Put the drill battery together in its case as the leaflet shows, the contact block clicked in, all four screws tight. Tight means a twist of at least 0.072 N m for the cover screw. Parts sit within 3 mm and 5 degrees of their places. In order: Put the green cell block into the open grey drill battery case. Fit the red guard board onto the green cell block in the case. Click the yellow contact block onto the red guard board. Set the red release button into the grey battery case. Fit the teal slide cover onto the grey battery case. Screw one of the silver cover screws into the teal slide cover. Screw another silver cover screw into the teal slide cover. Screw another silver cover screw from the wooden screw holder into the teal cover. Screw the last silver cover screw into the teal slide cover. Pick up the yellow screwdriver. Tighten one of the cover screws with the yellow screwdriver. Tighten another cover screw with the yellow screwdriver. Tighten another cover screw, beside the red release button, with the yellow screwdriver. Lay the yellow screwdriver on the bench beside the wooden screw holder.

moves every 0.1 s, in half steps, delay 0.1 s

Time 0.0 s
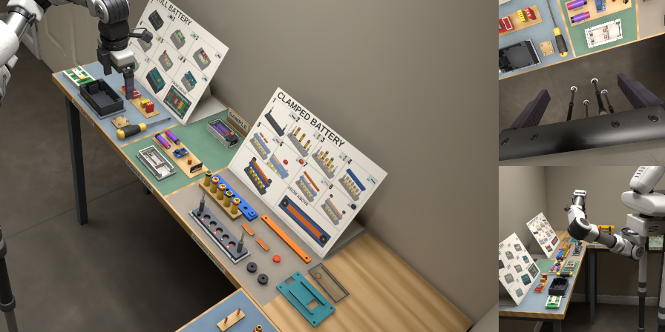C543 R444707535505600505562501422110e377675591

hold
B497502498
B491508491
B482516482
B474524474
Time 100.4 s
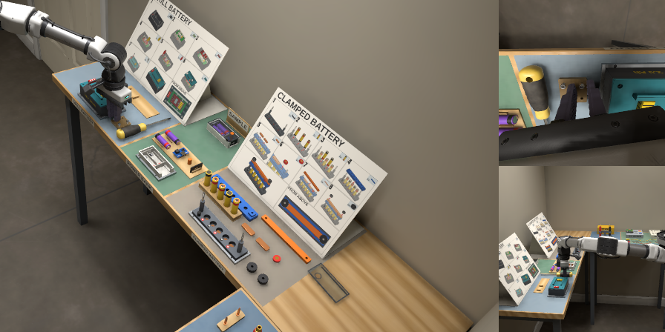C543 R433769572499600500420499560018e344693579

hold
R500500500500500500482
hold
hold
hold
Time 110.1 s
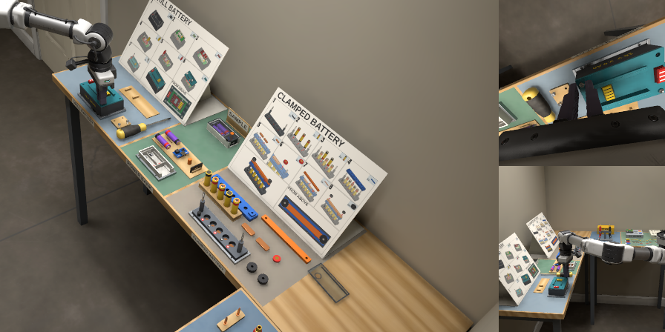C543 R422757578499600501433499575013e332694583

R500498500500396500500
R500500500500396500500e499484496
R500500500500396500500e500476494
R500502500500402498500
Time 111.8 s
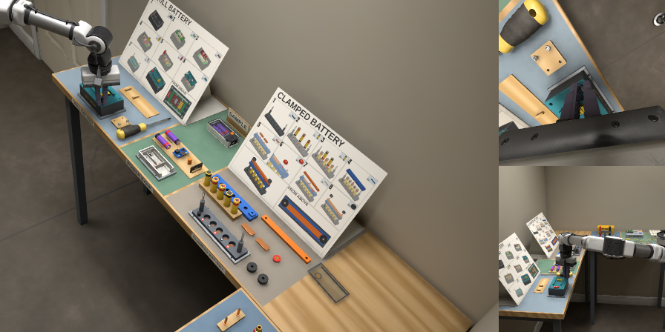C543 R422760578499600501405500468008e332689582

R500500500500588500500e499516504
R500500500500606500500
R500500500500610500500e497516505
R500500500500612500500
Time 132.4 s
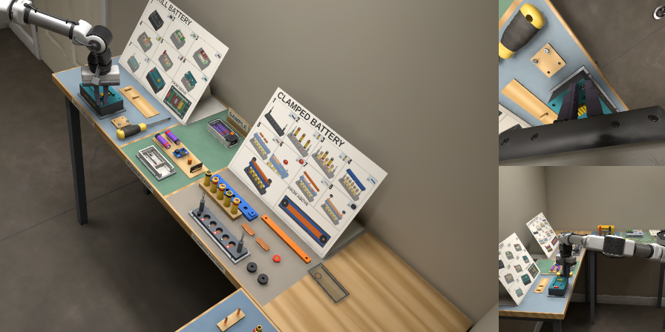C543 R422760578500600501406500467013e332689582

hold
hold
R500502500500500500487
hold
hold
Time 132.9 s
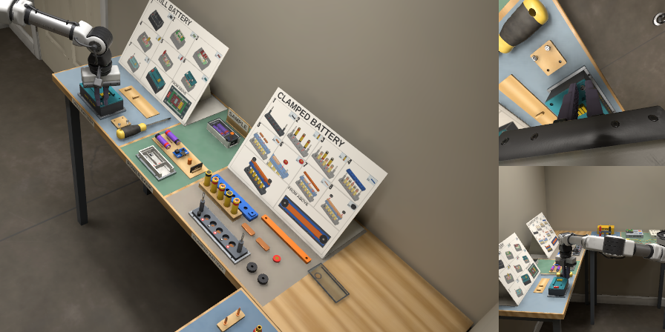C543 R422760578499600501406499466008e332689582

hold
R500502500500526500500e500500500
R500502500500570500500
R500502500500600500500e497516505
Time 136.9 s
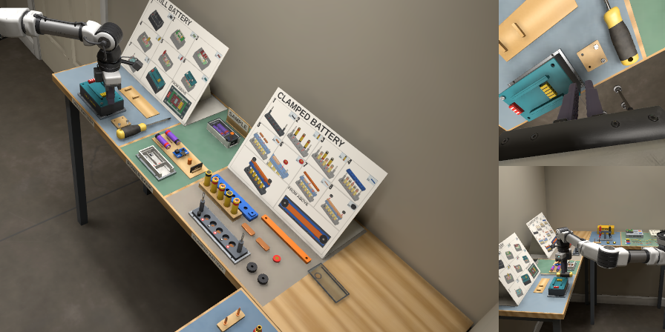C543 R432754575498600501554501416013e342702582

R510500498501398498500e507490496
R508500498500398498500e505490497
R508500498498400500500e507492496
R508500498500400500500e509492496
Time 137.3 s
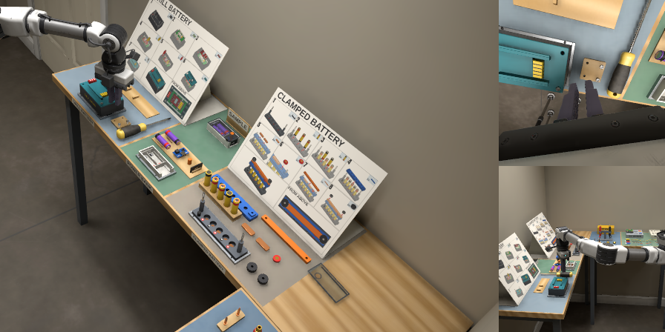C543 R434754574499600501599501485018e343700581

R510500498500400500500e509492496
R510502498500400500500e507488494
R508502498500400500500e507488494
R507500496500398500500e505488495
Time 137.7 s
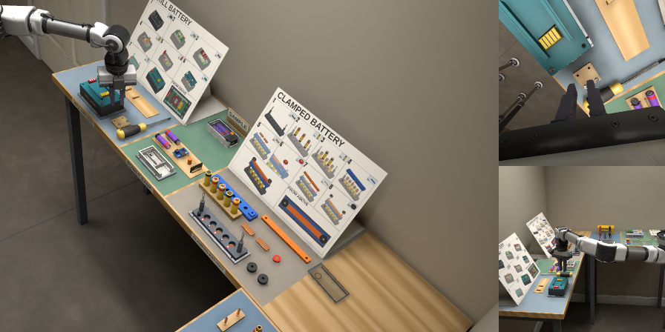C543 R435754574499600501587500549018e345698580

R509500496500398500500e507488494
R510500498500400500500e511494495
R508500498500400500500e509494496
R508502498500400500500e507488494
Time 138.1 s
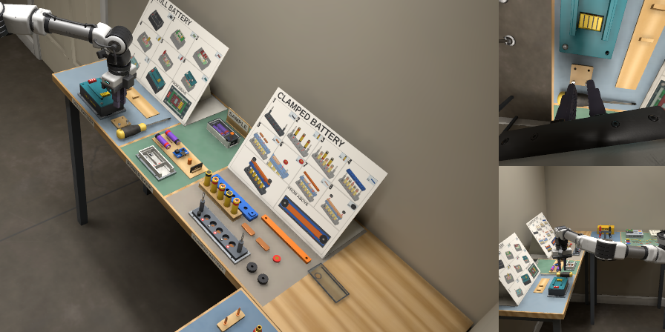C543 R437754573499600501530499595018e347696579

R510500498500400500500e508484492
R510500498500400498500e509488494
R508500498500400498500e507488494
R508500498500398500500e508486492
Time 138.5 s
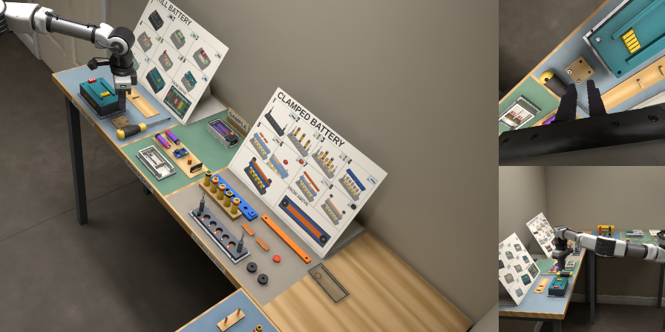C543 R439755573499600501457499590018e348693577

R509500496500398500500e510488491
R511504495500406500500e513494493
R515522494498442500500e517506494
R521540495e521518495
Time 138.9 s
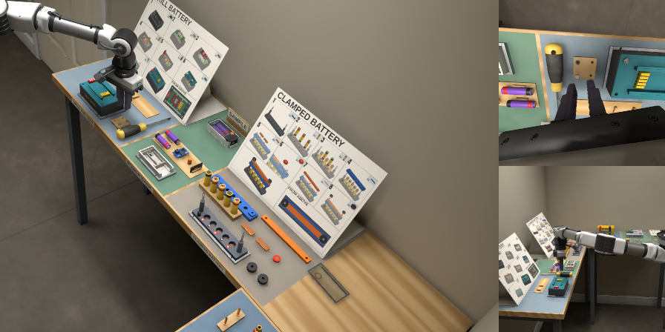C543 R442758571499600501412498547018e351692576

R516542496500498500500
R506532499
R500518500
R500506500
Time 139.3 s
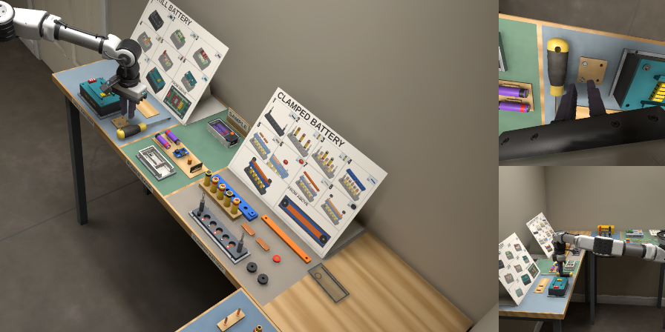C543 R444763571499600501412498547018e354696576

hold
hold
R500512500
R498524500
R498528500
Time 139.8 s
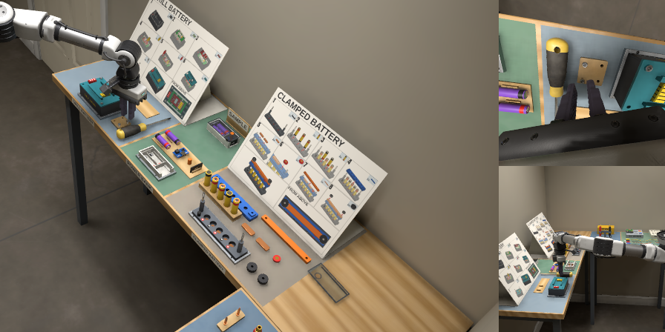C543 R443766571499600501412498547018e354697576

R498524500
R500516498
R500506500
hold
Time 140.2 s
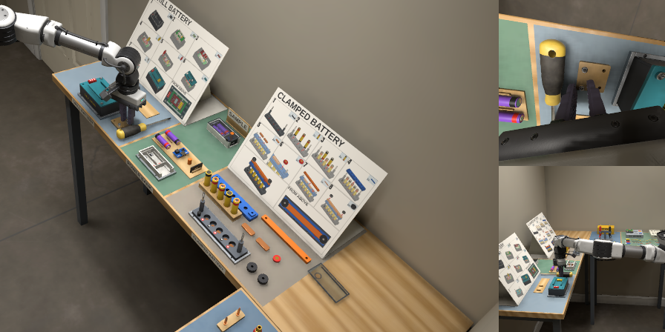C543 R443770571499600501412498547018e354699576

R500498500498498500482
hold
R500500500500500500500
hold
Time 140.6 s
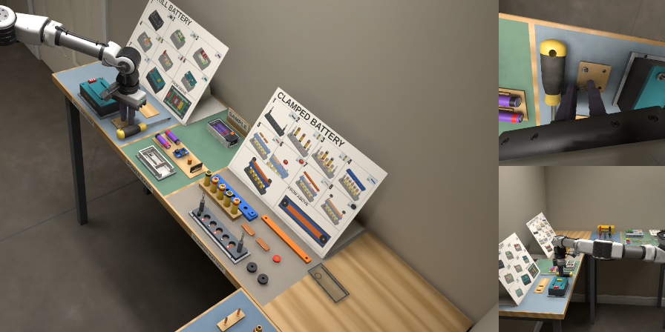C543 R443769571499600500411499546018e354699576

hold
hold
hold
hold
R500478500
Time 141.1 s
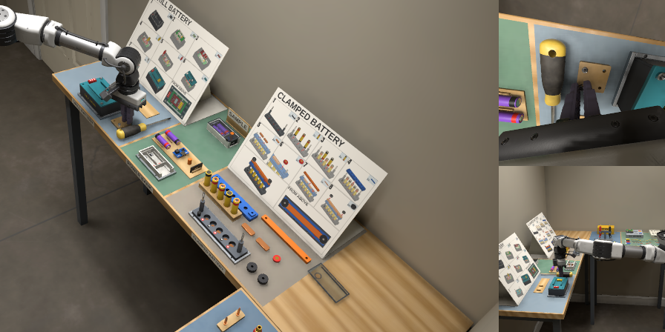C543 R443769571499600501411498546008e354699576

R500454500e495472495
R499432502e494462493
R496426507500494500500e492462494
R493450512500460500500e491470496
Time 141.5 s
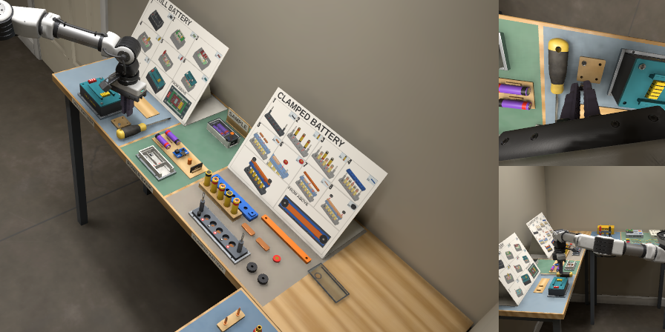C543 R443755572499600501409499541008e353692575

R492478517500426500500e489482499
R490494519500410500500e489482499
R490494519500406500500e489482499
R488494519500406500500e489482499
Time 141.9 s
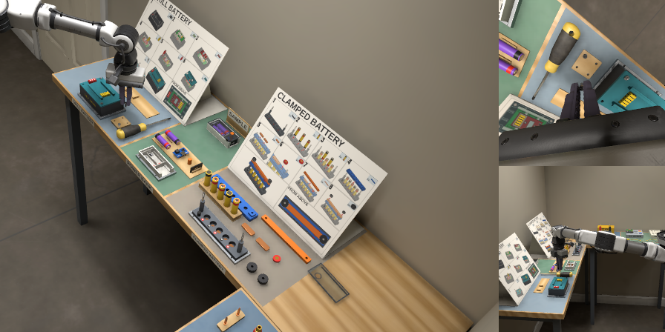C543 R441753576499600501403499476008e350688575

R488494519498406500500e489484499
R489494521498406500500e487500505
R487494524500406500500e488506509
R479498538500404500500e482498509
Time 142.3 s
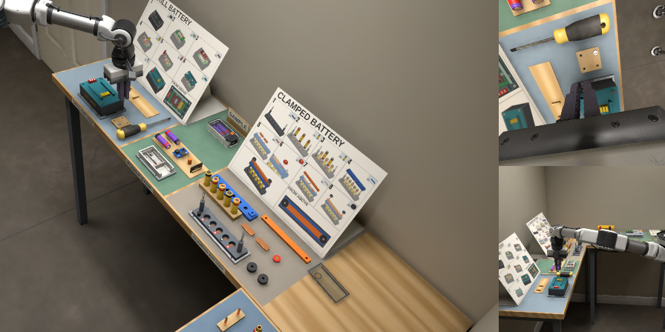C543 R438752580499600500435499424008e348687576

R472502551500412500500e477492508
R477512541500446500500
R490520519500480500500
R497516505
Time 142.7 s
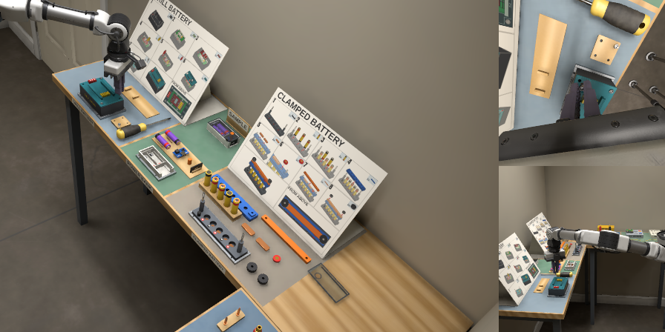C543 R434754588499600500472500404008e344687577

hold
R500500500
hold
hold
R500508502
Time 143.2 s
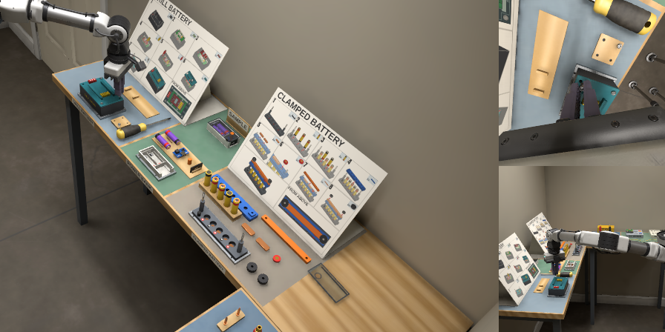C543 R434755588499600500472500404008e344687577

R503514503500500502500
R503518503
R500516502
R500514500
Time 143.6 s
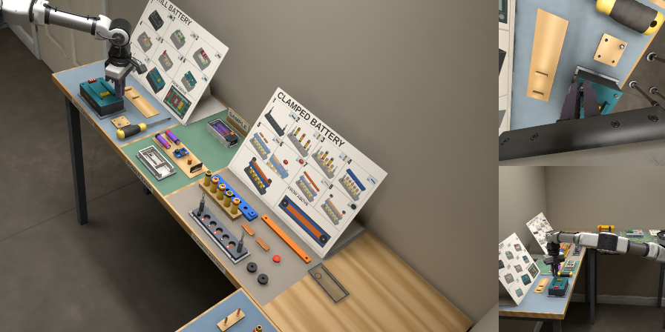C543 R434758589498600500472500404008e345689578

R500512500
R500508500
hold
hold
R500504500500546500500e499506502
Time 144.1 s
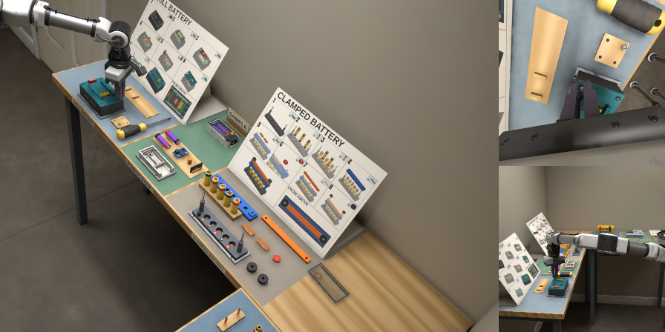C543 R434759589498600501472500404008e345690578

R500504500500590500500
R500504500500608500500e497516505
R500504500500610500500
R500504502500610500500e497516505
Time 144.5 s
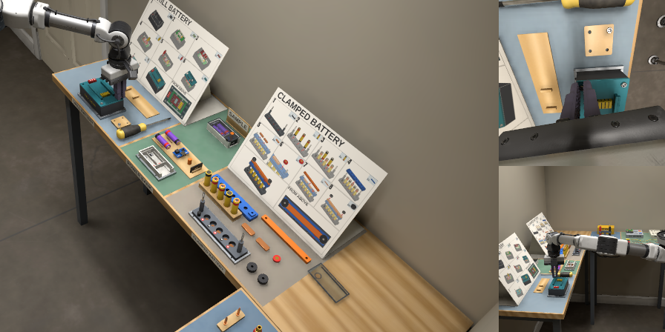C543 R434759589498600501421499438008e345693579

R500504502500610500500
R500504502500610500500e499514504
R500504500500610500500
R500504500500610500500e499514504
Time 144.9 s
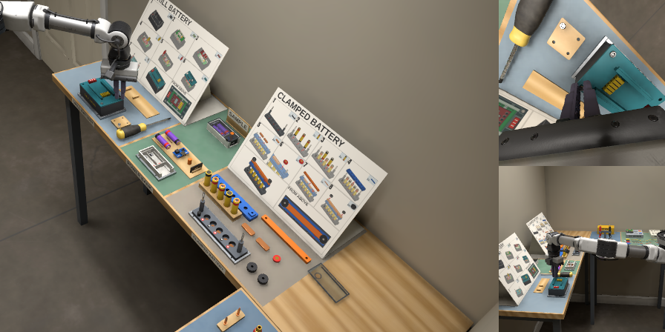C543 R434759589498600501401498515008e344696580

R502504501498610500500
R502504501498610500500e502512501
R502504500500610500500
R502504500501610498500e497508503
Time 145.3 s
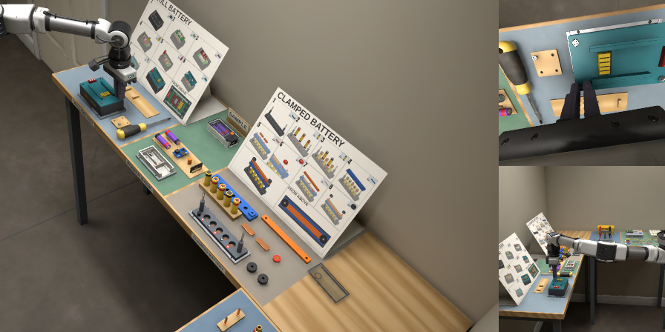C543 R434760589498600501451499587008e345699580

R502504500500612498500
R502504500500612500500e500512502
R502504500500610500500
R502504500500610500500e502510501
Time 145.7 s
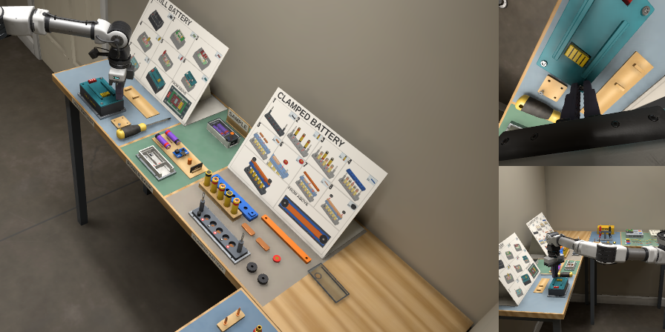C543 R434760589498600501530500595008e344701581

R502504500500610500500
R502504500500610500500e502510501
R502504500498610500500e500506500
R502504500498612500500
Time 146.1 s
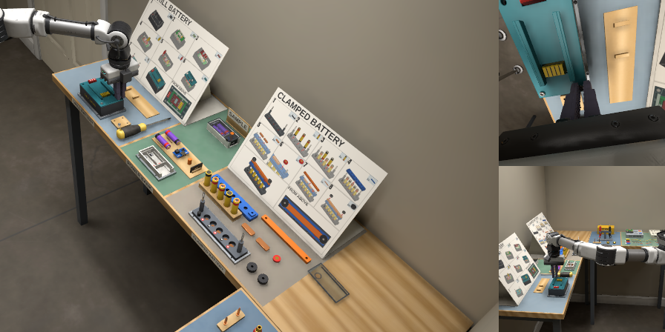C543 R434760589498600501585501552008e344702581

R502504500500612500500e496508501
R501504498500610498500
R501504498498610500500e498508500
R500504500498610500500
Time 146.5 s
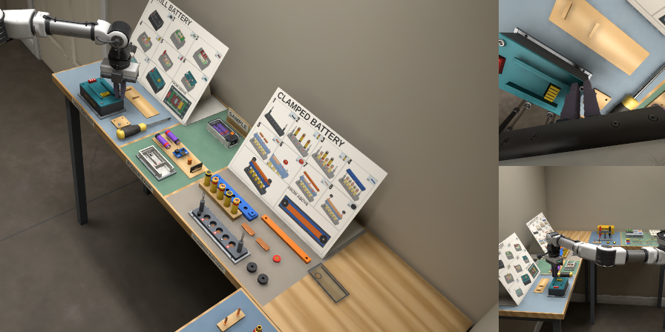C543 R434760589499600501596502474008e345704581

R500504500500610500500e498504500
R500504500500610500500
R500504500498604500500e498506500
R500504500498566500500
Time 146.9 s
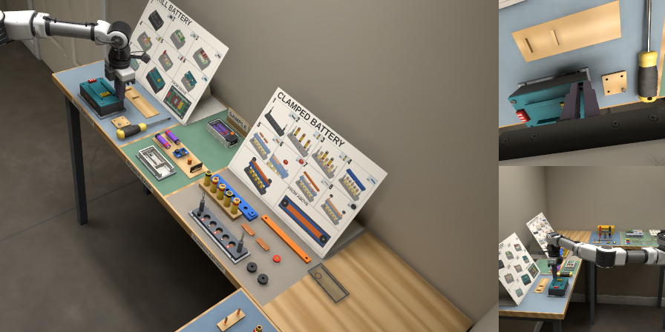C543 R434760589499600501548501412008e345705581

R500504500500524500500
hold
hold
R500504500500500500510
R500504500500500500505
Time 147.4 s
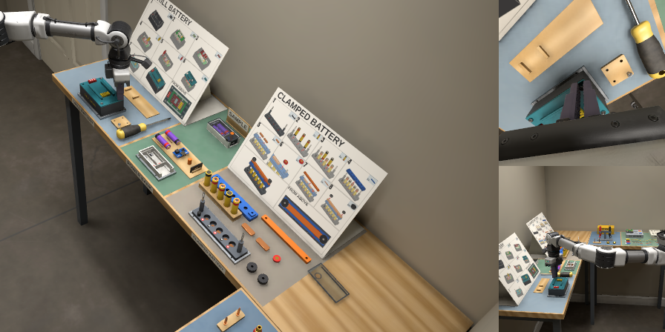C543 R434760589499600501530501405008e344705582

hold
hold
hold
hold
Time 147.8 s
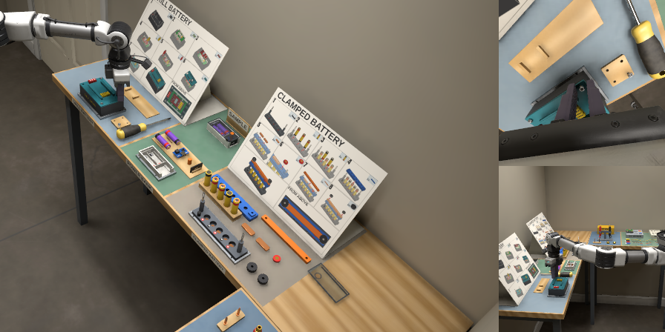C543 R434760589499600501530501405013e344705582

hold
hold
R500494500500492500500
R500484500500476500500
R500482500500450500500
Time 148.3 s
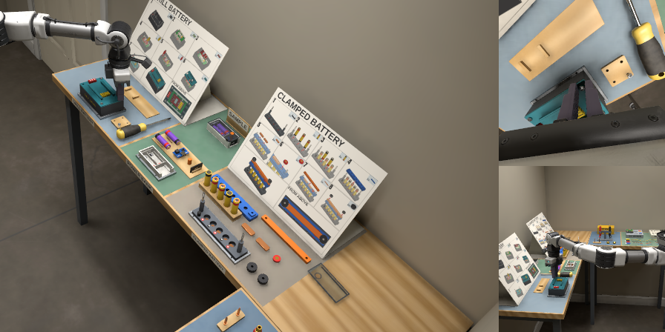C543 R434759589499600501537501407013e344705581

R500490500500422500500e500486498
R500498500500404500500e498488499
R500500500500398500500
R500500500500396500500e502496500
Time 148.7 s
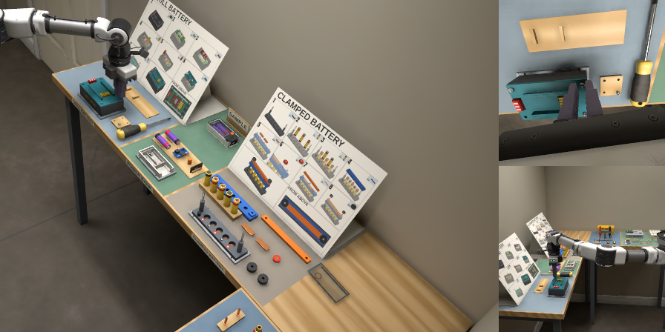C543 R434757589499600501586502450013e344703581

R500500500500396500500
R500500500500396500500e498490499
R500500500500398500500
R500498500500398500500e500488498
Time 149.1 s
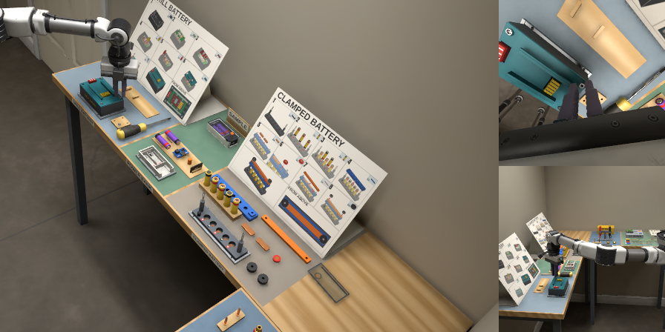C543 R434757589499600501594501534013e344701581

R500500500500396500500
R500500500500396500500
R500500500500398500500e500490498
R500500500500398500500
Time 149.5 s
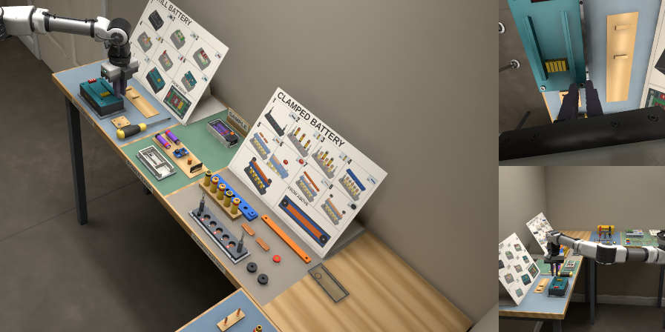C543 R434757589499600501544500590013e344700581

R500500500500396500500e501488498
R500502500498396500500
R500500500500396500500e501488498
R500500500500398500500
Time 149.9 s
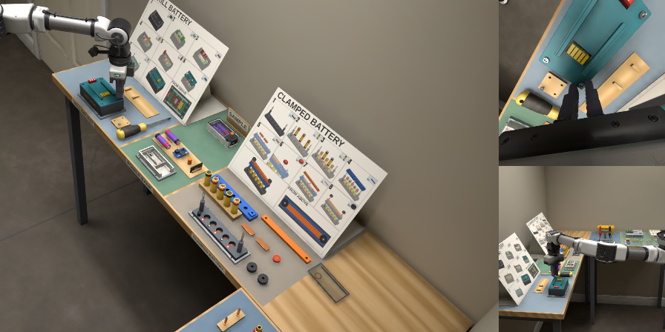C543 R434757589499600501478499597013e344698580

R500498500500398500500e503488497
R500500500500396500500
R500500500500396500500e499484496
R500500500500396500500
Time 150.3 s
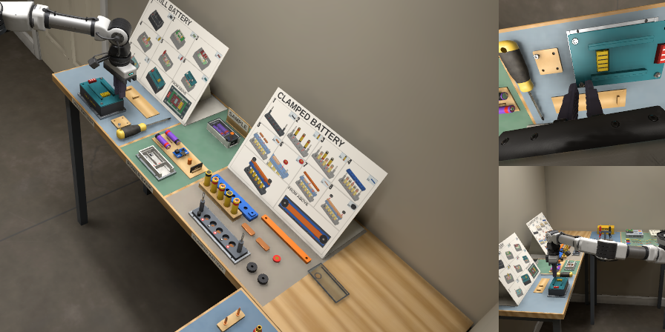C543 R434757589499600501416498554013e344695580

R502500500500398500500
R500502500500398500500e503486495
R500500500500396500500
R500504498500410500500
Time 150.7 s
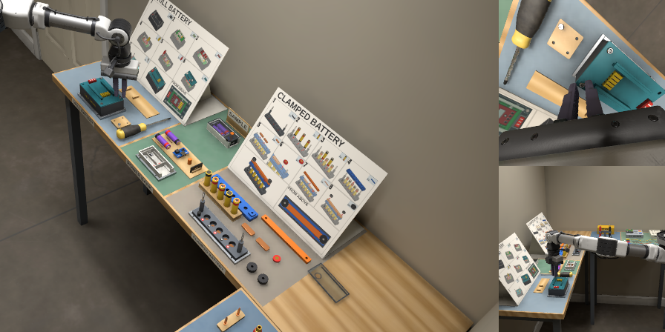C543 R434757589498600501402499480013e345692579

R500516500500436500500e501494498
R500518500500464500500e500500500
R500508500500486500500e500502500
Re498500500
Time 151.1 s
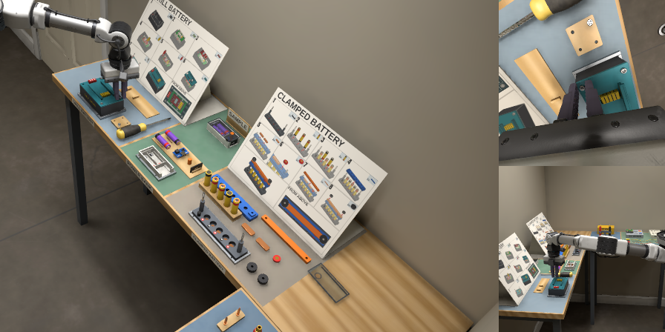C543 R434760589498600501413499450013e345692579

hold
R500500500500500500487
hold
hold
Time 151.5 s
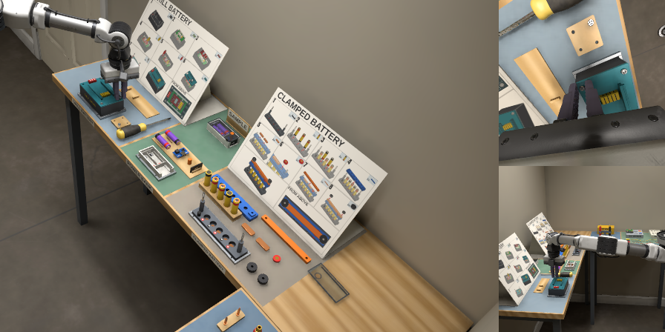C543 R434760589498600501413499450009e345692579

hold
hold
hold
R500500500500526500500
R500500500500570498500
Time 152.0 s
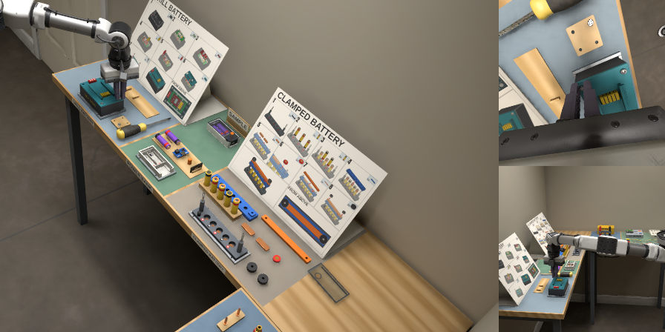C543 R434760589498600501407499464008e345692579

R500500500500600498500e497512505
R500500500500608500500
R500500500500610500500e499510502
R500500500500612500500
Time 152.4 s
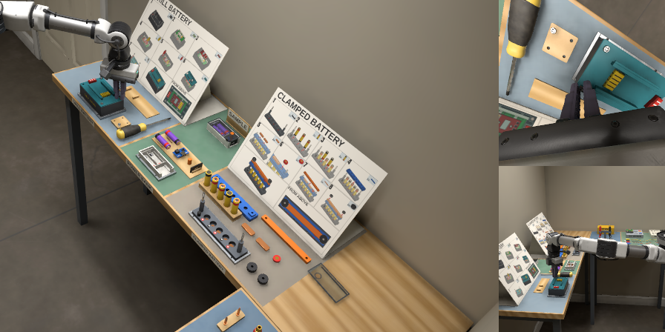C543 R434760589499600500409499542008e344695580

R500500500500612500500e501516504
R500500500500610500500
R500500500500610500500e500510502
R500500500500610500500
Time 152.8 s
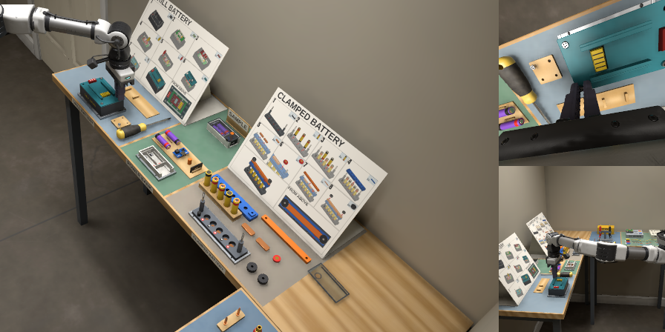C543 R434760589498600501470499595008e344698580

R500500500500612500500e502508501
R500500500500612500500
R500500500500610500500e502508501
R500500500500610500500
